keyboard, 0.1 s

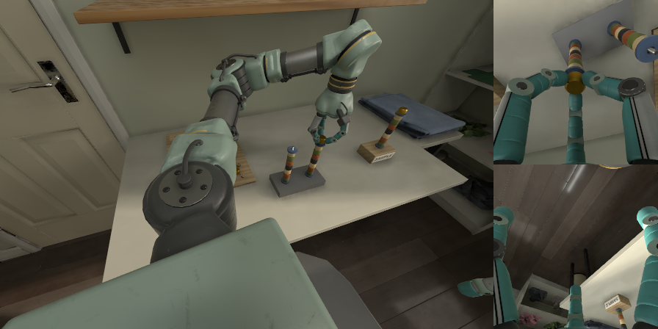R 406 324 49, 0 100 0, -38 0 92, 142, tips 0 -82 147, 71 41 147, -71 41 147. L 226 351 453, 0 100 0, -91 0 -42, 20, tips 0 17 146, 16 -10 146, -16 -10 146. Base. Head 67 46. Camera 550, 0 72 69, 100 0 0

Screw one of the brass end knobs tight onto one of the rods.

L> e12 x15
